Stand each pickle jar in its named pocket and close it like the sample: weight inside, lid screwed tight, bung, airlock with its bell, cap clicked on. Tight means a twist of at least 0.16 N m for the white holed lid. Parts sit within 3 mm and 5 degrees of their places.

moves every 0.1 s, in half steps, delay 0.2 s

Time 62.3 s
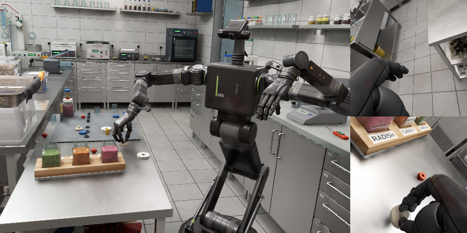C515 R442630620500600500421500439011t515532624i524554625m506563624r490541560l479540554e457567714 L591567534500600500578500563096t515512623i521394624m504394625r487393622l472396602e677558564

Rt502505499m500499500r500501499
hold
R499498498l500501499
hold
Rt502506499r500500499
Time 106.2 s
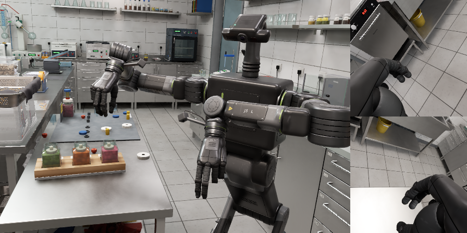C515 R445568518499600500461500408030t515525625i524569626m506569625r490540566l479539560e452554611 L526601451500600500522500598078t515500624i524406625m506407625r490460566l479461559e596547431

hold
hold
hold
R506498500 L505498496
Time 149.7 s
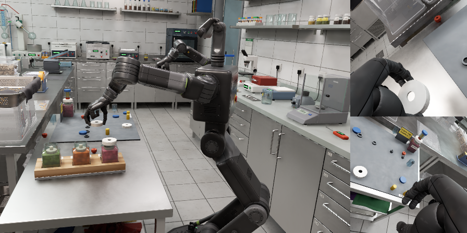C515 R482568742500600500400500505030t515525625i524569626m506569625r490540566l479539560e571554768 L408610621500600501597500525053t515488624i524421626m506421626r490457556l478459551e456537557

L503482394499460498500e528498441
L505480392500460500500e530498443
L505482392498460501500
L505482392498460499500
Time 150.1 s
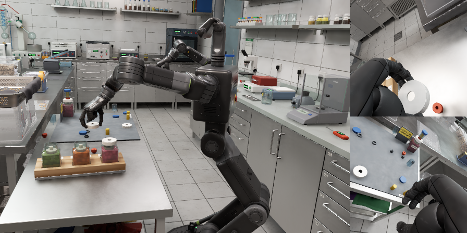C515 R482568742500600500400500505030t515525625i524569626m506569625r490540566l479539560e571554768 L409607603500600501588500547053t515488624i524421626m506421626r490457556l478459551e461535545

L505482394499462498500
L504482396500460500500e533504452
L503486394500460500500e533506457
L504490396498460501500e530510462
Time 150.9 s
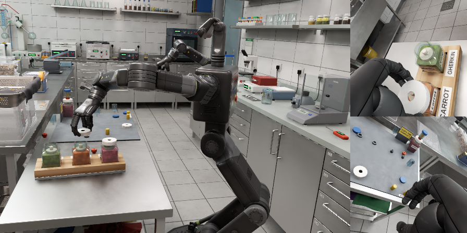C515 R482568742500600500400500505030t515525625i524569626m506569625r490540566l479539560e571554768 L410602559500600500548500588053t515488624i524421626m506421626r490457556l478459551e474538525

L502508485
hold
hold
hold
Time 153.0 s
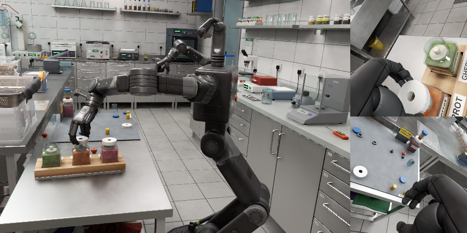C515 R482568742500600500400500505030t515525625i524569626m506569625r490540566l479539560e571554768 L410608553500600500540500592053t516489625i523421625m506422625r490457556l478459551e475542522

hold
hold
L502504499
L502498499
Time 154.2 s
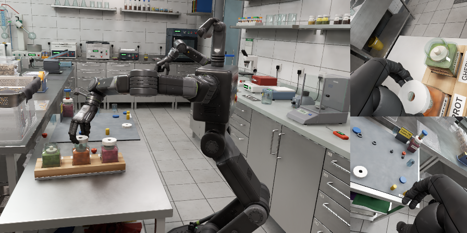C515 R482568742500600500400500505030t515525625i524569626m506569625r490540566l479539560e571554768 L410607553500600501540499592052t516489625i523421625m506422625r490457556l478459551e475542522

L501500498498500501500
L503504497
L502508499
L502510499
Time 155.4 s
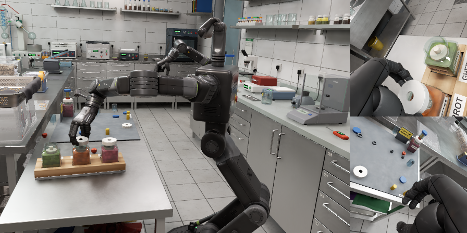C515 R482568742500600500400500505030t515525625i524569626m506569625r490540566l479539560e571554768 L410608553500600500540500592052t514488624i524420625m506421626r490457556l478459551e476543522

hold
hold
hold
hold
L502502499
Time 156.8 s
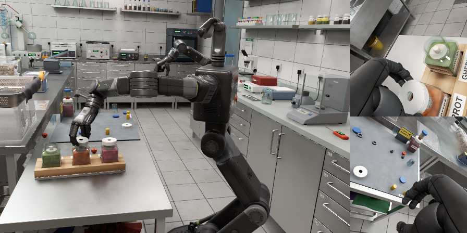C515 R482568742500600500400500505030t515525625i524569626m506569625r490540566l479539560e571554768 L410609553499600500540500592052t514488624i524420626m506421626r490457556l478459551e475543522

L502494499
L502484499
L500478500
L500480500t503479497m500510497
hold
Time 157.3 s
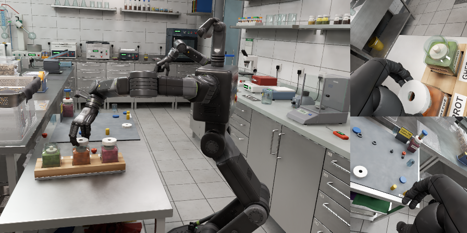C515 R482568742500600500400500505030t515525625i524569626m506569625r490540566l479539560e571554768 L410609552500600500540500592052t514488624i524421626m506422626r490457556l478459551e476543522

hold
hold
L501502502
L499504502
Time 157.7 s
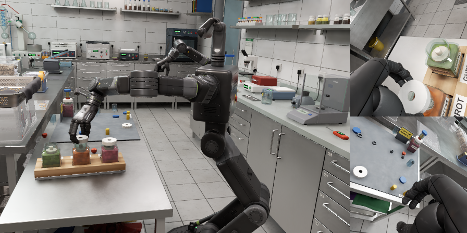C515 R482568742500600500400500505030t515525625i524569626m506569625r490540566l479539560e571554768 L410606552500600500540500592052t516488625i524421626m506422625r490457556l478459551e476543521

L501506502
L500510500t500478497m500509498
L502512499
L502512499
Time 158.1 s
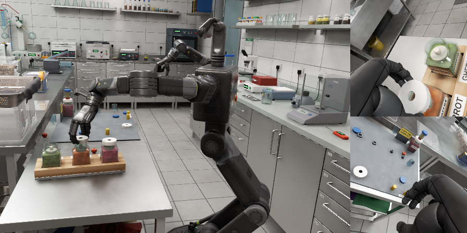C515 R482568742500600500400500505030t515525625i524569626m506569625r490540566l479539560e571554768 L410607553500600500540500592052t516488625i524421626m506422625r490457556l478459551e476543522

L502512499
hold
hold
L500504500
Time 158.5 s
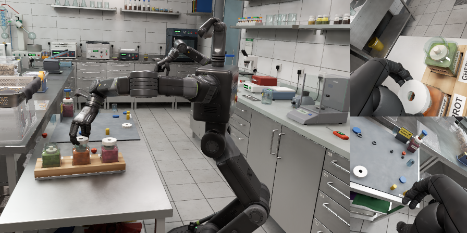C515 R483568742500600500400500505030t515525625i524569626m506569625r490540566l479539560e571554768 L410608553499600500540501592052t516488625i524421625m506422625r490457556l478459551e475544522

L502498499e499494502
L499494498501500498500e501490502
L500490500
L502490499
hold
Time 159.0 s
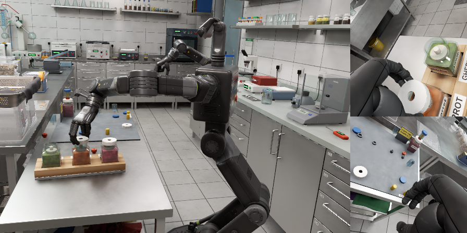C515 R482568742500600500400500505030t515525625i524569626m506569625r490540566l479539560e571554768 L410608553500600500540500592052t515488625i524421626m506422625r490457556l478459551e475542522

hold
hold
hold
L499500498
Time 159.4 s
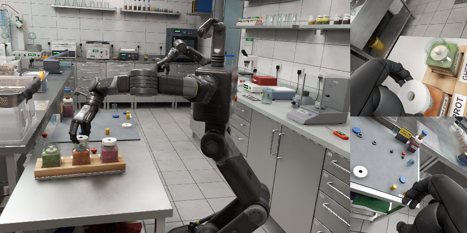C515 R482568742500600500400500505030t515525625i524569626m506569625r490540566l479539560e571554768 L410607553500600500540500592052t515488625i524421626m506422625r490457556l478459551e476542522

L499502496
L501506496
L501510498
L502512499
L500512500
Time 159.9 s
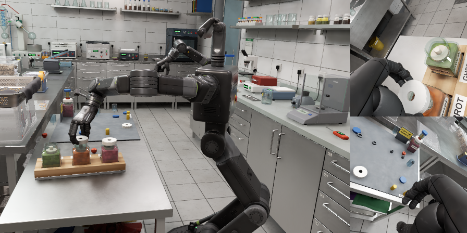C515 R482568742500600500400500505030t515525625i524569626m506569625r490540566l479539560e571554768 L410608552500600500540500592052t515488625i524421626m506422625r490457556l478459551e476542522

hold
hold
hold
L500506500
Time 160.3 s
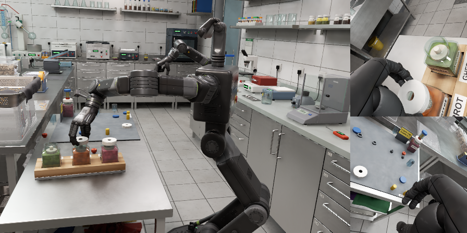C515 R483568742500600500400500505030t515525625i524569626m506569625r490540566l479539560e571554768 L410609552500600500540500592052t515488624i524420626m506422625r490457556l478459551e476543522

L501502502
hold
L501502504
hold
L501498504
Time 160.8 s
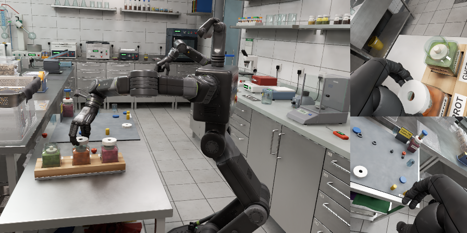C515 R482568742500600500400500505030t515525625i524569626m506569625r490540566l479539560e571554768 L410609553500600500540500592052t515488624i524421626m506422625r490457556l478459551e475543522

L501500502
L501502502
L502504499
L501504498
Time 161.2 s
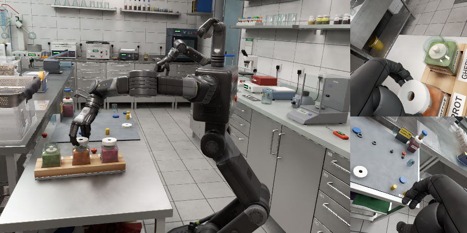C515 R482568742500600500400500505030t515525625i524569626m506569625r490540566l479539560e571554768 L410609553500600500540500592052t515488624i524420626m506422625r490457556l478459551e475543522

hold
hold
Lt502467492i498518496m500515496
Lt504454485i498525494m500522493
L499502498500522500500t504453484
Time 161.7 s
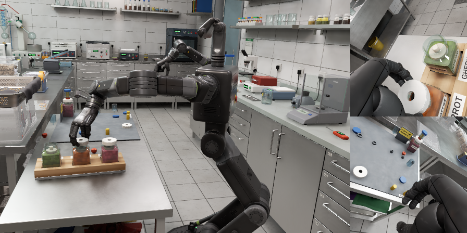C515 R482568742500600500400500505030t515525625i524569626m506569625r490540566l479539560e571554768 L410610553500600500540500592052t515488625i524421626m506422625r490457556l478459551e475543522

L499502498502560499500t505452484i497526494m500523493
L499502498502592499500
L499502498500606500500m499523493
L500502500500610500500
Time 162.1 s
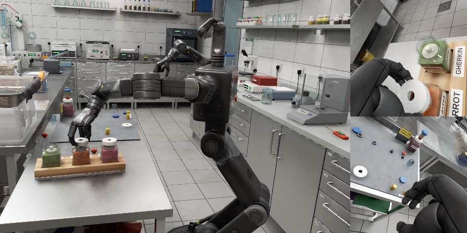C515 R482568742500600500400500505030t515525625i524569626m506569625r490540566l479539560e571554768 L410610553500600500561500579051t514487625i524421625m507422625r490457556l478459551e478544519

L502502499500610500500
L502502499500606500500
L502502499500598500500
L502502501502590499500
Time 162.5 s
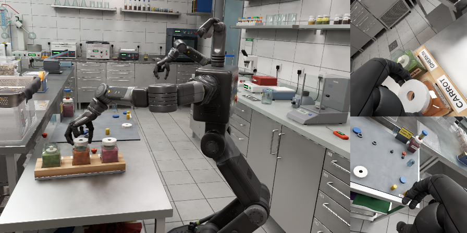C515 R482568742500600500400500505030t515525625i524569626m506569625r490540566l479539560e571554768 L410610553500600500598500518051t515487625i523421625m506422625r490457556l478459551e493551508

L502502501502586499500
L502502501502584499500
L502502499500584500500
L502502499500586500500
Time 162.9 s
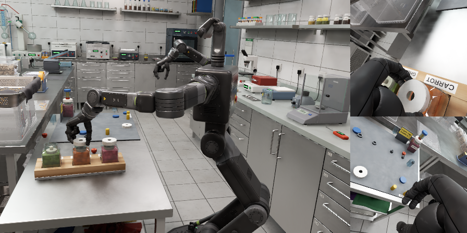C515 R482568742500600500400500505030t515525625i524569626m506569625r490540566l479539560e571554768 L409610553500600500591500459051t515487625i523420625m506422625r490457556l478459551e499554505

L502502501500588500500
L502502501499596498500
L504502501499604498500
L502502501499608498500
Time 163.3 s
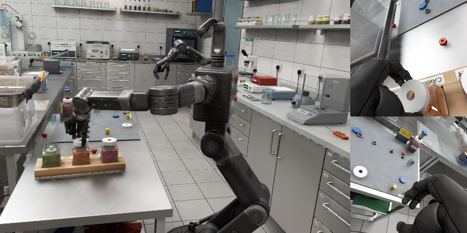C515 R482568742500600500400500505030t515525625i524569626m506569625r490540566l479539560e571554768 L409610553499600500553500415051t515487625i523421625m506422625r490457556l478459551e494553507

L502502501499610498500e409492572
L504502501499610498500
L504500501499606498500
L504500501499572498500
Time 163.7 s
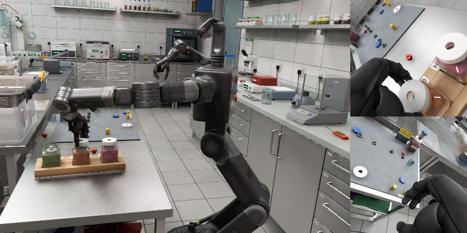C515 R482568742500600500400500505030t515525625i524569626m506569625r490540566l479539560e571554768 L409610553499600500484500401051t515487625i523421625m506422625r490457556l478459551e479551518

L504500499499534498500
Lt503454484m500522493
hold
hold
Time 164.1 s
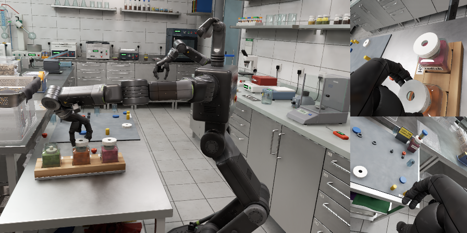C515 R482568742500600500400500505030t515525625i524569626m506569625r490540566l479539560e571554768 L409610553500600501445501416051t515487625i523421625m506422625r490457556l478459551e468552529

Lt502473495i499515498m500513497
Lt501497500i500501500m500501500
Lt501501500i500499500m500499500
Lt501501500i500498500m500499500
Lt501501500i500498500m500498500
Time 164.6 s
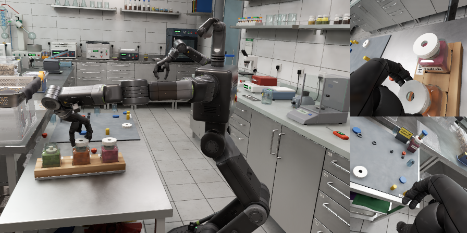C515 R482568742500600500400500505030t515525625i524569626m506569625r490540566l479539560e572554768 L410610553500600500445501416054t514489625i523420625m505421625r490457556l478459551e467552530

Lt501501500i500497500m500498500
Lt501507499i500493500m500492500r500501502l500501502
Lt501509500i500488500m501487500r500500504l500501503
Lt500506500i500492500m501491500r500501504
Lt500501500i500498500m501498500r500503504l501501505
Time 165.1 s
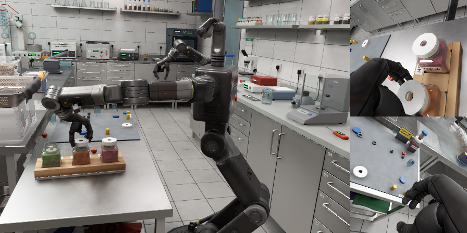C515 R482568742500600500400500505030t515525625i524569626m506569625r490540566l479539560e571554768 L410610553501600500445500416061t515492624i523415625m505417626r490457556l478459552e467552530

Li500502500r500503504
L502498499r500502504l501501504
L501498498500482500500r500500502l500500502e514490485
L501498498498444501500r500500502
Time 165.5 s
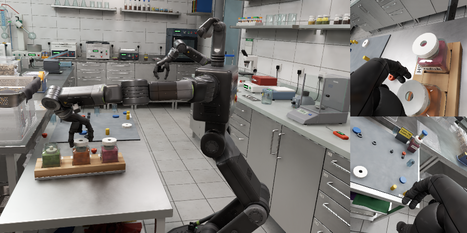C515 R482568742500600500400500505030t515525625i524569626m506569625r490540566l479539560e571554768 L410610553501600500445500416074t515497624i523409626m507409626r490460562l479461557e467552530

L501496498500410500500l500500501
L504496499501394502500r500499502
L504496499501390502500
L502496501501392502500
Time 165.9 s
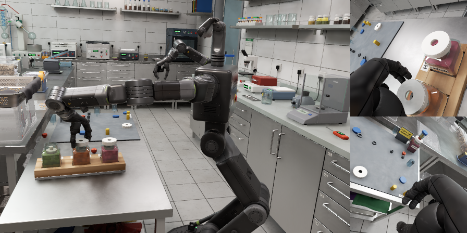C515 R482568742500600500400500505030t515525625i524569626m506569625r490540566l479539560e572554768 L409610553501600499474499403073t515497624i523409626m507410626r490460565l479461559e474551522

L501498502502396501500
L501498502502404501500
L501498502501410502500
L501496502501414502500
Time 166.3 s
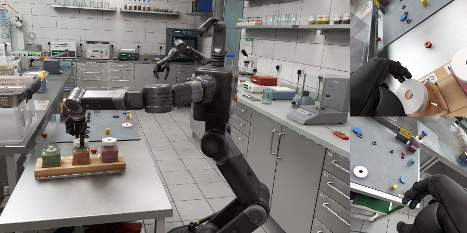C515 R482568742500600500400500505030t515525625i524569626m506569625r490540566l479539560e572554768 L410610552501600499546499411073t515497624i523409626m507410626r490460566l479461560e491553509

L501496502501416502500
L499498502501416502500
L499498502500414500500
L498498501500412500500
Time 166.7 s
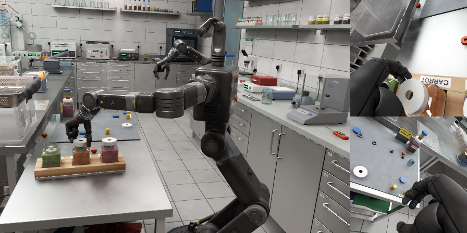C515 R482568742500600500400500505030t515525625i524569626m506569625r490540566l479539560e572554768 L410610553500600500588500452073t515497624i523409626m507410626r490460566l479461560e499555505

L498498501500406500500
L498500501500400500500
L498500501498392501500
Re501500502 L498498501498390499500e416458555
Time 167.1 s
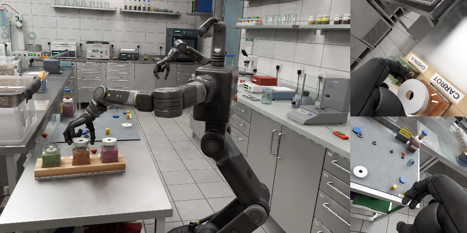C515 R482568742500600500400500505030t515525625i524569626m506569625r490540566l479539560e572554768 L410610553500600500600500501073t515497624i523409626m507410626r490460566l479461560e497554506

L498498501498390499500
L498494499498394499500
L502502499499424498500e444486551
L502500499499464498500
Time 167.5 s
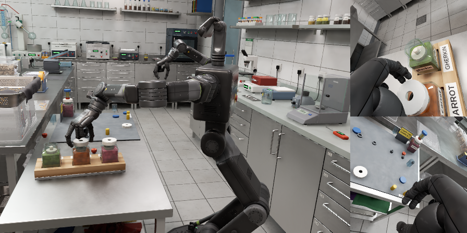C515 R482568742500600500400500505030t515525625i524569626m506569625r490540566l479539560e572554768 L410610553499600501568500573073t515497624i523409626m507410626r490460566l479461560e482548515

hold
L502496499
hold
Lt500494500i501504500m500504500
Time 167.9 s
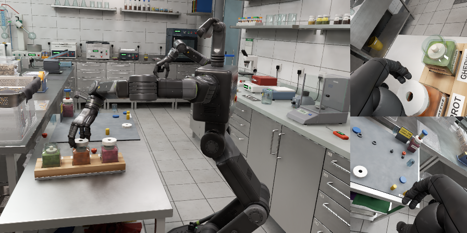C515 R482568742500600500400500505030t515525625i524569626m506569625r490540566l479539560e571555768 L410610553500600500540500592073t515497624i523409626m507410626r490460566l479461560e475546521

Lt500489500i501509500m500510500
Lt500487500i500511500m500512500
Lt500488500i500511500m500512500
Lt500498500i500504500m500502499
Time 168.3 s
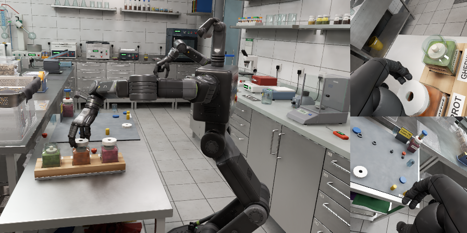C515 R482568742500600500400500505030t515525625i524569626m506569625r490540566l479539560e571555768 L410610553500600500540500592063t515492624i524414626m507414626r490459566l479461560e475546521

Lt501479497i499508499m499510497r500500498l500500498
Lt503462490i498517497m499518494r500500497
Lt504453485i498521496m499522493r500500497l501500497
L502498499500514500500t504455485i498521496r500500497
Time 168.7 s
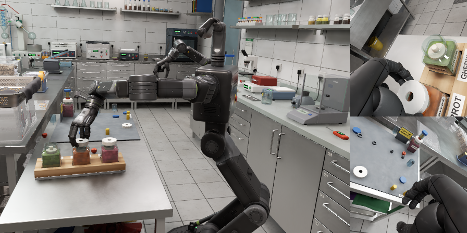C515 R482568742500600500400500505030t515525625i524569626m506569625r490540566l479539560e571555768 L410610553500600500540500592053t515487624i524420626m506420625r490459565l479461559e475546521

L501498498500552500500t504453484i498524495m500525492r500500497l501499497
L501500498500586500500r500500497
L501500498500606500500r500500497l500500498
L501500498500608500500t504453483r500500497l500500498
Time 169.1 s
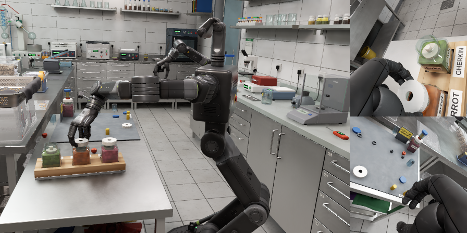C515 R482568742500600500400500505030t515525625i524569626m506569625r490540566l479539560e571555768 L410610553500600500559500581051t515486624i525420626m506420625r490460561l479460555e478547519

L502500499501610502500
L502500499501606502500r500499498l500499498
L502500499501598502500
L500500500500592500500
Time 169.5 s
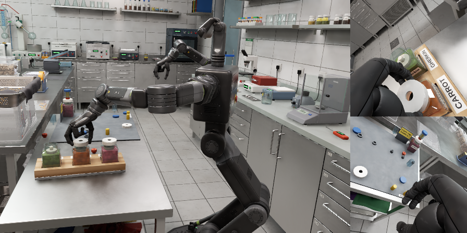C515 R482568742500600500400500505030t515525625i524569626m506569625r490540566l479539560e571555768 L410610553501600500598499521051t515486624i525420626m507420625r491460558l479460553e492552508

L500500500502588499500r499499499l500499499
L499500498502586499500
L500500500502584501500
L500500500501584502500t505454483r500499499e472490513
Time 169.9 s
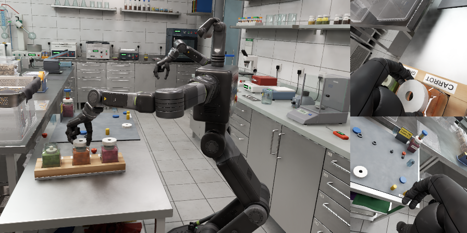C515 R482568742500600500400500505030t515525625i524569626m506569625r490540566l479539560e571555768 L410610553501600499595499467051t515485624i525420626m507420625r490459557l479459552e499555505

L500500500500586500500
Re502496501 L500500500500592500500e442480530
L502500499502602499500
L500500500502606499500
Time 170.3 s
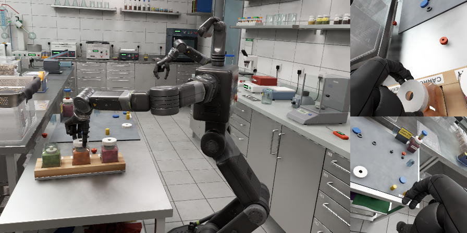C515 R482568742500600500400500505030t515525625i524569626m506569625r490540566l479539560e571554768 L410611553500600499555499417051t516485624i525420626m507420625r490458556l478458551e495553507

L500500500499608498500
L500500500500608500500e409496578
L502500499500608500500
L502498499500580500500
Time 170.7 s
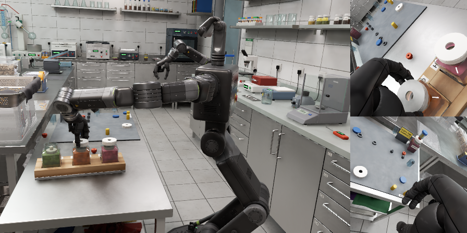C515 R482568742500600500400500505030t515525625i524569626m506569625r490540566l479539560e572554768 L410611553500600500496500400051t516485624i525420626m507420625r490457556l478458551e480551517

L502500501499540498500
hold
hold
hold
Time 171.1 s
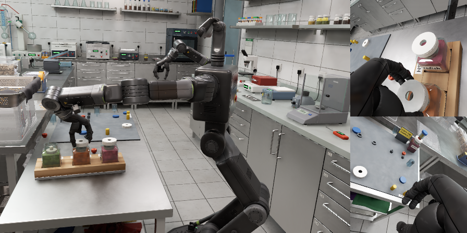C515 R482568742500600500400500505030t515525625i524569626m506569625r490540566l479539560e571555768 L410611553500600500445500417051t516486624i525420626m507420625r490457556l478458551e468552529

Lt502468492i497516497m499517496
L502498499t500492500i499504500m500504500
Lt500501500i500499500m500499500
Lt501501500i501499500m500499500
Lt501501500i501498500m500498500
Lt501501500i500498500m500498500
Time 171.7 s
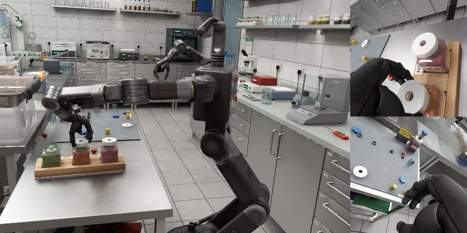C515 R482568742500600500400500505030t515525625i524569626m506569625r490540566l479539560e571555768 L410611553500600500445500417055t515488625i525419626m507418626r490457556l478458551e467551530

Lt500507500i500494500m500494500r500501502l500501501
Lt500510500i499489500m500489500r500503503l500502504
Lt499508500i499492500m500492500r500502506l500501503
Lt499503500i499498500m500497500r500501504l501501505
Lm500502500
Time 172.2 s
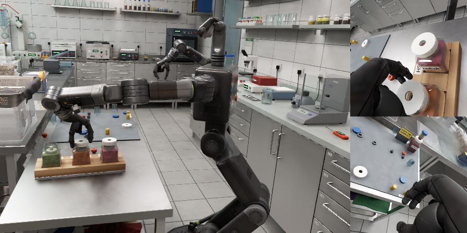C515 R482568742500600500400500505030t515525625i524569626m506569625r490540566l479539560e571555768 L410611553500600500445500417073t516496625i525409626m507409626r490460559l478460554e467552530

Lt500499500r500500502l501501504
L502498499500488500500r500500502l500500502
L502498499500450500500r500500502l500500502e535492456
Re501496502 L502498499499416502500r500500502
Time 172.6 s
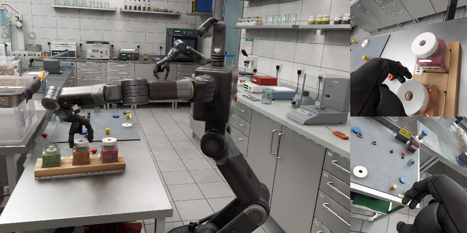C515 R482568742500600500400500505030t515525625i524569626m506569625r490540566l479539560e571555768 L410611553501600500445500416073t515498625i524409626m507409626r490460563l479461558e467552530

L504498499501396502500r500500502
L504496499501390502500
L502496499502390501500
L501496502501394502500
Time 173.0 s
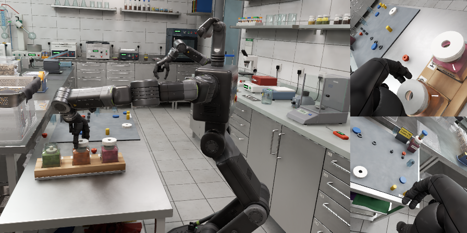C515 R482568742500600500400500505030t515525625i524569626m506569625r490540566l479539560e571554768 L410611553500600499498499400073t515497625i524409626m507410626r490460566l479461560e477550519

L501498502501402502500
L501498502501410502500
L501496502502414501500
L501496502502416501500
